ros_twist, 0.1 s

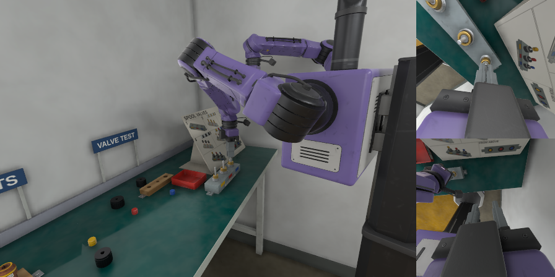R 460 -181 347, 0 0 -100, 39 -92 0, 31. L 456 -5 94, 0 0 -100, 87 -50 0, 6. Base. Camera -122 651 419, 71 -65 -27, -68 -73 -5

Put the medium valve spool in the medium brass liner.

right_twist: {linear: {x: 0.000, y: 0.000, z: 0.000}, angular: {x: 0.00, y: 0.00, z: 0.00}}
right_gripper: {position: 0.031}
left_twist: {linear: {x: -0.002, y: 0.000, z: -0.026}, angular: {x: 0.00, y: 0.00, z: 0.00}}
left_gripper: {position: 0.000}
cmd_vel: {linear: {x: 0.000, y: 0.000}, angular: {z: 0.00}}
